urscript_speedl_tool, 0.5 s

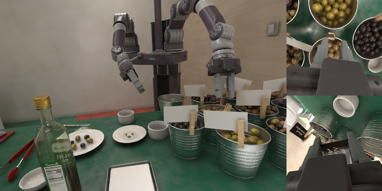R -27 172 694, 46 69 -56, 14 57 81, 55. L 270 174 516, -7 92 -40, -99 -3 10, 27. Camera 376, -2 29 96, 100 7 0

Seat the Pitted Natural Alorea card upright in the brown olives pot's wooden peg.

speedl(in_tool([0.000, 0.000, 0.000, 0.00, 0.00, 0.00]), a=5) # right
rq_move(110) # right
speedl(in_tool([0.000, -0.014, 0.051, 0.00, 0.05, 0.00]), a=5) # left
rq_move(181) # left
